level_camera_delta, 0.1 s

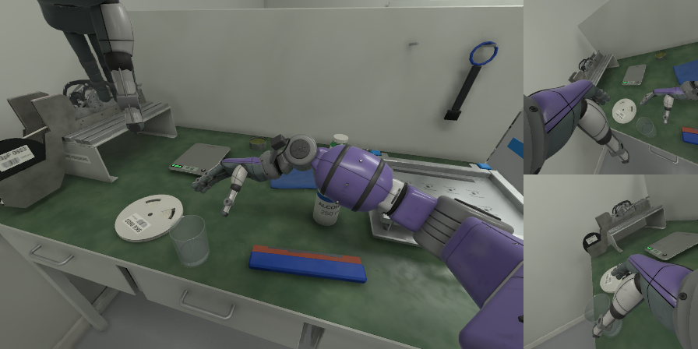R -114 321 375, -63 52 -57, -67 0 74, 96, tips 15 -12 123, 21 106 124, 4 106 125, -13 107 122. L -155 81 261, 0 100 0, 49 0 -87, 96, tips 15 12 123, 21 -106 124, 4 -106 125, -13 -107 122. Camera 466, 0 57 82, 100 0 0

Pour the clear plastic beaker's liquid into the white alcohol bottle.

R500508500500500500500t500500500i500500500r500500500
